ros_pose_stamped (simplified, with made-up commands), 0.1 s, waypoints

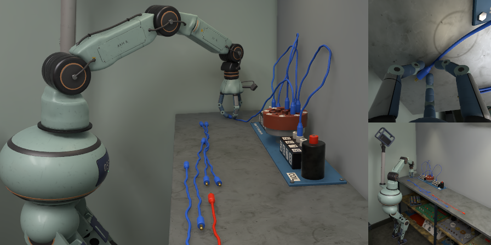R 522 384 21, -1 1 -100, -71 -70 0, 25, tips 0 -21 147, 18 10 146, -18 11 146. Base. Camera 331 -1282 432, 0 97 -25, 100 -1 -5
pose: {position: {x: 0.5216, y: 0.3842, z: 0.0206}, orientation: {x: -0.922, y: 0.387, z: 0.005, w: 0.005}}
gripper: {position: 0.0252}
thumb: {thumb_x: 0.0000, thumb_y: -0.0205, thumb_z: 0.1468}
index: {index_x: 0.0180, index_y: 0.0101, index_z: 0.1465}
middle: {middle_x: -0.0179, middle_y: 0.0105, middle_z: 0.1464}
base: {forward: 0.0000, left: 0.0000, turn_left: 0.000}

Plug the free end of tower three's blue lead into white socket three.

pose: {position: {x: 0.5217, y: 0.3842, z: 0.0126}, orientation: {x: -0.922, y: 0.388, z: 0.007, w: 0.010}}
gripper: {position: 0.0246}
thumb: {thumb_x: 0.0000, thumb_y: -0.0203, thumb_z: 0.1461}
index: {index_x: 0.0179, index_y: 0.0100, index_z: 0.1465}
middle: {middle_x: -0.0179, middle_y: 0.0107, middle_z: 0.1464}
base: {forward: 0.0005, left: 0.0006, turn_left: 0.000}
